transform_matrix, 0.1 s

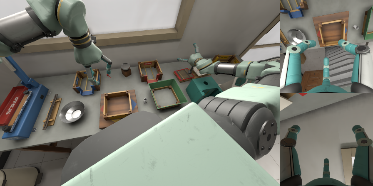R 459 -716 148, 80 -49 -36, 60 52 61, 142, tips 0 -82 147, 71 41 147, -71 41 147. L 451 -41 302, 0 0 -100, 0 -100 0, 67, tips 0 44 147, 34 -20 147, -35 -20 147. Base. Camera 86 -40 632, 47 -28 -84, -51 -86 0
right matrix: 0.110 0.595 0.796 0.459 0.699 0.523 -0.488 -0.716 -0.707 0.610 -0.359 0.148; gripper: 0.142; thumb: 0.000 -0.082 0.147; index: 0.071 0.041 0.147; middle: -0.071 0.041 0.147
left matrix: 1.000 0.002 -0.003 0.451 0.002 -1.000 0.001 -0.041 -0.003 -0.001 -1.000 0.302; gripper: 0.067; thumb: 0.000 0.044 0.147; index: 0.034 -0.020 0.147; middle: -0.035 -0.020 0.147
base: 0.000 0.000 0.000

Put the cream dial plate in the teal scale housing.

right matrix: 0.256 0.688 0.679 0.449 0.725 0.328 -0.606 -0.731 -0.640 0.647 -0.415 0.143
left matrix: 1.000 0.002 -0.002 0.451 0.002 -1.000 0.001 -0.041 -0.002 -0.001 -1.000 0.302; gripper: 0.057; thumb: 0.000 0.039 0.147; index: 0.029 -0.017 0.147; middle: -0.030 -0.017 0.147
